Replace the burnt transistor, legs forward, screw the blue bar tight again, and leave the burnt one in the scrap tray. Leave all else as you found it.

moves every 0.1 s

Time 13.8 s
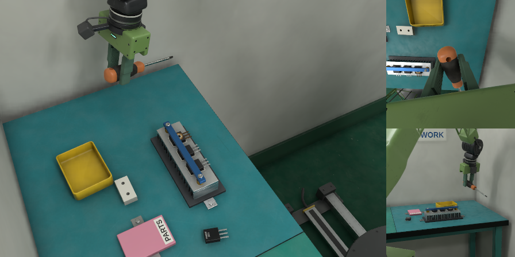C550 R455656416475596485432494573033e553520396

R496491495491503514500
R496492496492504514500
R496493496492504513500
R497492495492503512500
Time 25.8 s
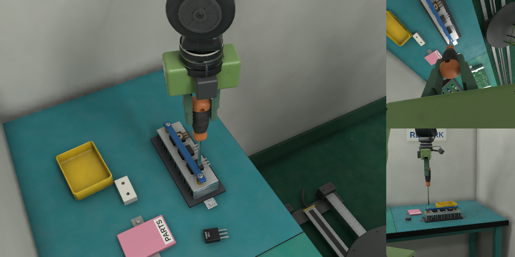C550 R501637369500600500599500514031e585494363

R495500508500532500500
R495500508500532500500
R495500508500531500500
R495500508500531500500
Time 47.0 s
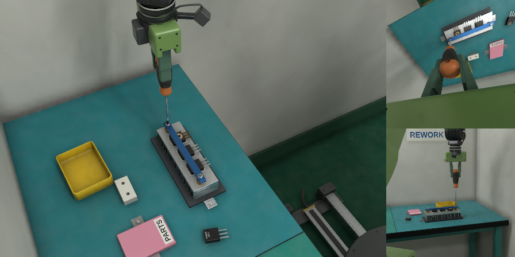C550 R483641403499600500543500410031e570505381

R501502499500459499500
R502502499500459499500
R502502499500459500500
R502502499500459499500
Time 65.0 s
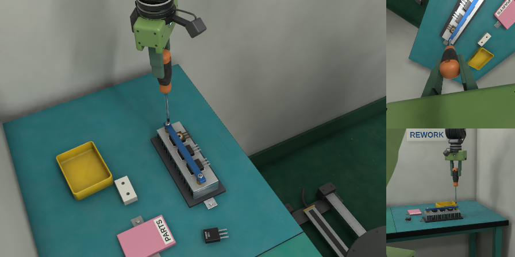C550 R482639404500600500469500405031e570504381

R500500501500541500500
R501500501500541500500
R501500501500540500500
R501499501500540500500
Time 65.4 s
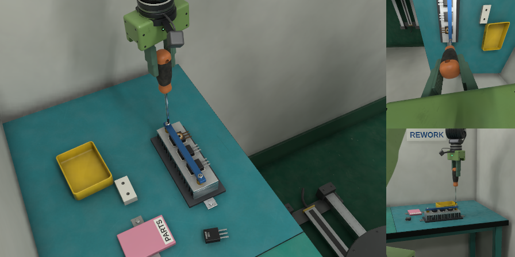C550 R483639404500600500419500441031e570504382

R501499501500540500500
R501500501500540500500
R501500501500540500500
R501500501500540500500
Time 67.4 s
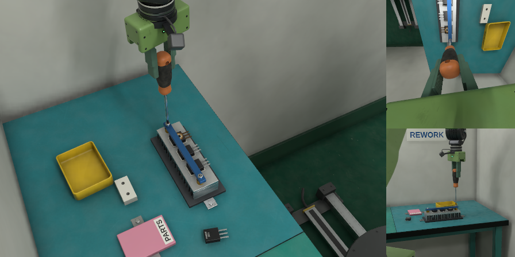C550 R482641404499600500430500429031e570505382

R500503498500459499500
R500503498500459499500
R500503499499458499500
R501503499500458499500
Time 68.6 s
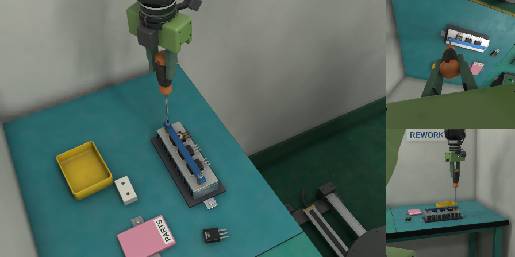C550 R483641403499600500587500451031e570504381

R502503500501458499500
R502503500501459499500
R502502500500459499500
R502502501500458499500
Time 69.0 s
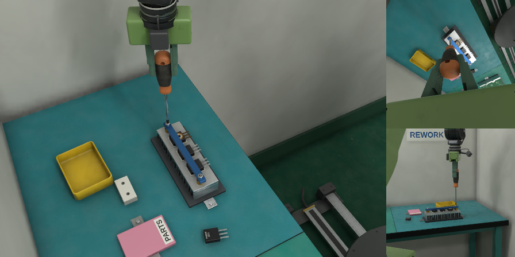C550 R484641403500600499599500510031e570504381

R502502501500458500500
R502502501501459500500
R501502501501459500500
R501502501501459500500
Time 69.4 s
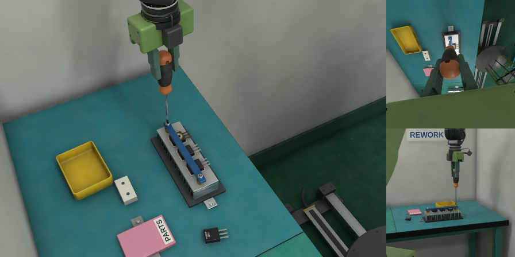C550 R484641403500600500576500565031e571504381

R501502501500464500500
R501502501500479500500
R500502500500492500500
R500502500
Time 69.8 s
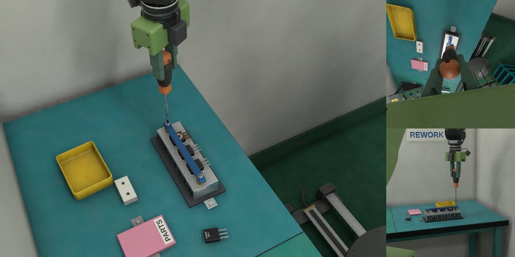C550 R484641403500600500556500583031e571504381

hold
R500501500500501500500
R500498500500506500500
R500495500500514500500
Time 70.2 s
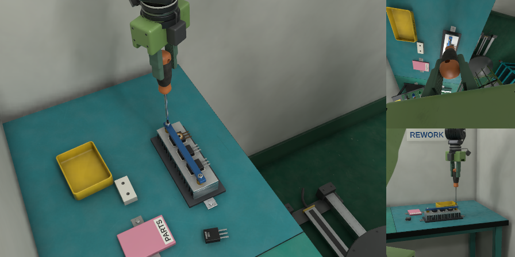C550 R484640403500600500562500579031e571504381

R500495499500526500500
R500498499500535500500
R499500499500539500500
R499500499500540500500
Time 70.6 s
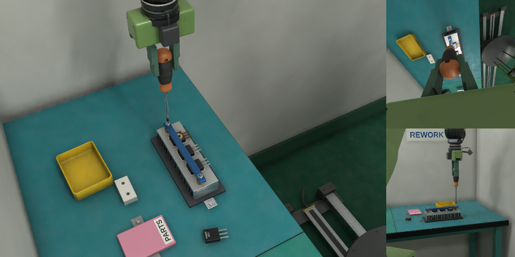C550 R484639403500600500593500537031e571503381

R498500499500540500500
R499500500500540500500
R499499500500540500500
R499499500500541500500
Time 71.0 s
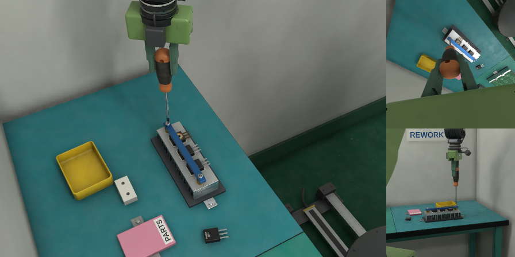C550 R483639403500600500597500477031e571504381

R498500500500541499500
R498500500500540499500
R499500500500540500500
R500500501500540501500
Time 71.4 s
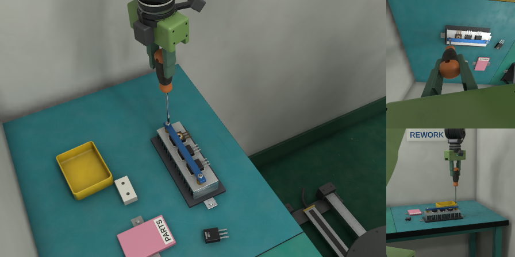C550 R483639403500600500566500425031e571504381

R499500501500540500500
R498500501500540500500
R499500501500540500500
R500499501500540500500
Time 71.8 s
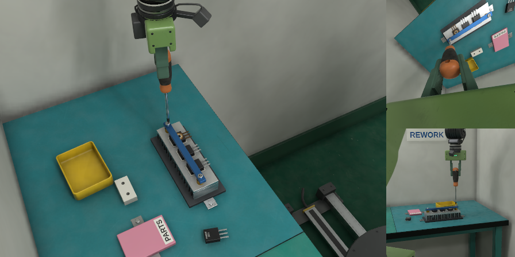C550 R483639403500600500511500401031e570504381

R500500501500541500500
R500500501500541500500
R500500502500540500500
R500500502500540500500
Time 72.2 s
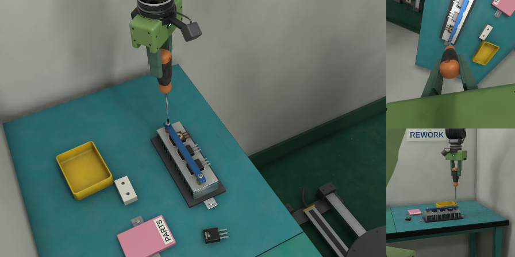C550 R482639404500600500451500413031e570504381

R501500501500540500500
R501500501500540500500
R501499501500540500500
R501499501500540500500
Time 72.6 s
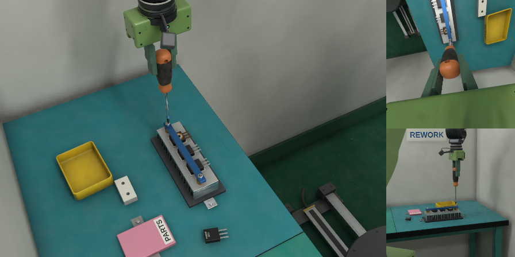C550 R483639404500600500410500456031e570504382

R501500501500540500500
R501500501500541500500
R501500500500541500500
R501499500500540500500
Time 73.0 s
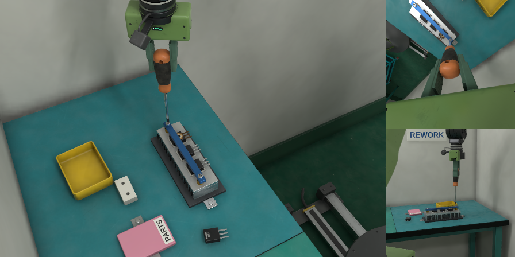C550 R483639404500600500401500516031e571504382

R501500500500540500500
R501500500500540500500
R501502500500530500500
R501506500
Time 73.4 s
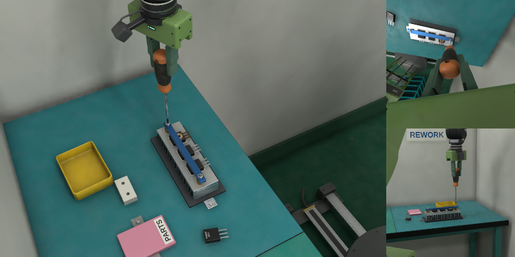C550 R484640404500600500421500561031e571504382

R500507500500492500500
R499504500500473500500
R499503500500463500500
R499503500500459500500
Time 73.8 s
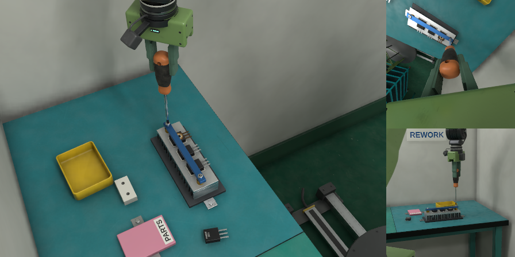C550 R483641404500600500403500525031e570504382

R499503500500458500500
R499503499500459500500
R499503499500459500500
R499503499500459499500
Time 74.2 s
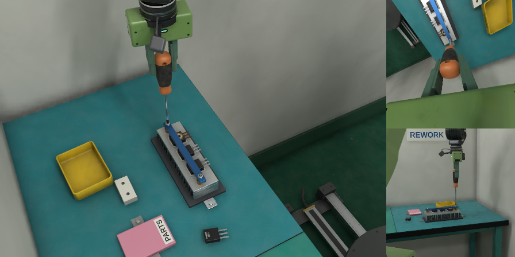C550 R483641404499600501406500465031e570504382

R499503499500459499500
R499503499500458499500
R500503499500458500500
R500503498500459499500
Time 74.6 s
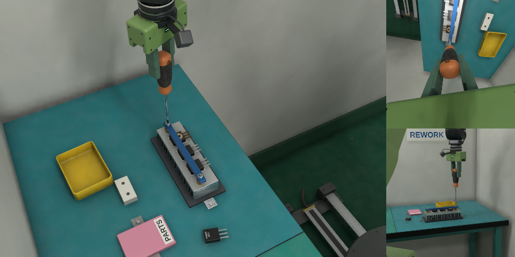C550 R482641404499600500444500417031e570504382

R500503498500459499500
R500503498500458499500
R501503499499458499500
R501503499500459499500
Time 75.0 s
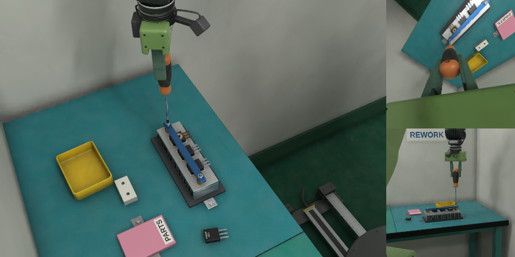C550 R482641403499600500502500400031e570504381

R501503499500459499500
R501503498500459499500
R501503499500459499500
R502503499500458499500
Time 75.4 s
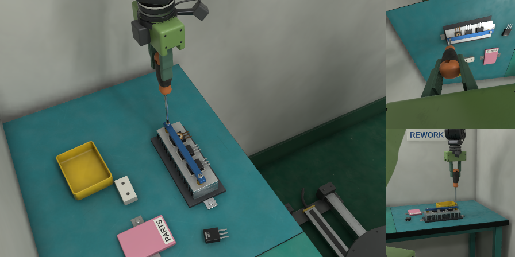C550 R483641403499600500559500419031e570504381

R502503499500458499500
R502503499500459499500
R502503499500459499500
R502503500500458500500
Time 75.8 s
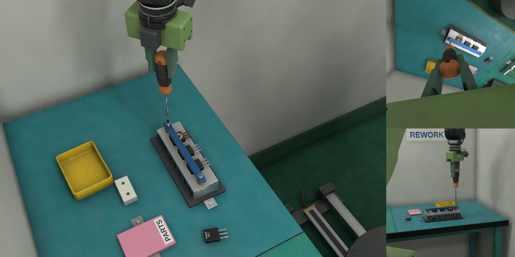C550 R483641402500600500595500468031e570504381

R502503500500458500500
R502503500501459499500
R502503500501459499500
R502503501500459500500
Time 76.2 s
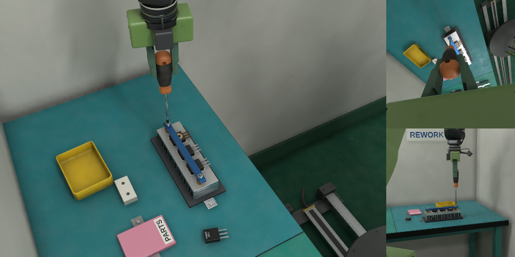C550 R484641402500600500596500528031e570504381

R502503501500459500500
R501503501501458499500
R501503501501458499500
R501503502500466500500
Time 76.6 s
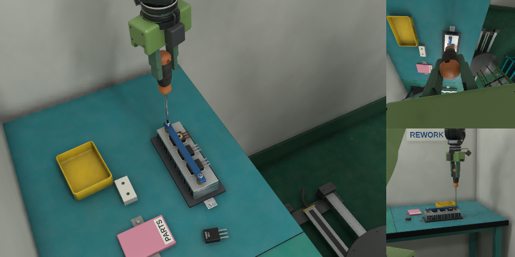C550 R484641403500600500563500577031e571504381

R501503501500482500500
hold
hold
hold
R500496500
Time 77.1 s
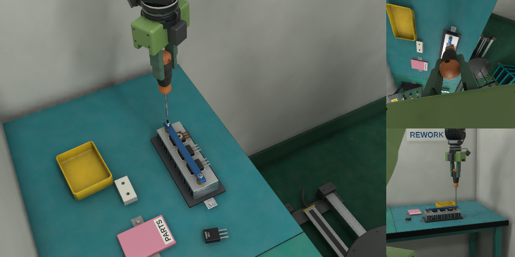C550 R484641403500600500556500583031e571504381

R501489501501501500500
R502487506502508500500
R501490511504516500500
R500496517505523500500
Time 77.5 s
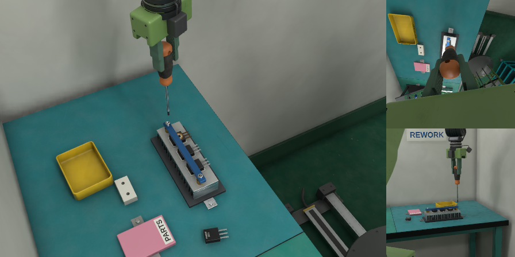C550 R485636406500600503566498575031e573502381

R501499520506527501500
R501501522507529501500
R500502521508530501500
R498501522508530501500
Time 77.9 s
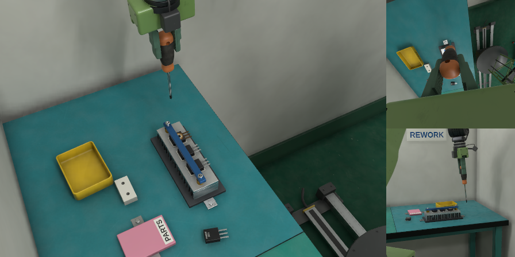C550 R485636415502599513591493540031e572503383

R497501523507530501500
R496502524507530501500
R496502524507530500500
R496502525507530500500
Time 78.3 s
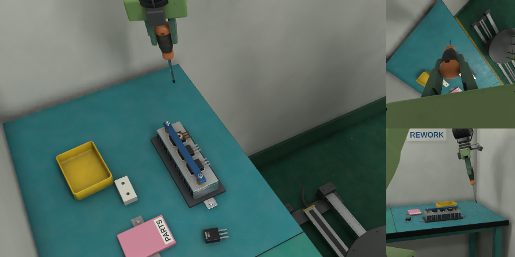C550 R483637425509597520600492495031e567507386

R495502527507530501500
R494503527508530501500
R493504526507530501500
R494508523507527501500
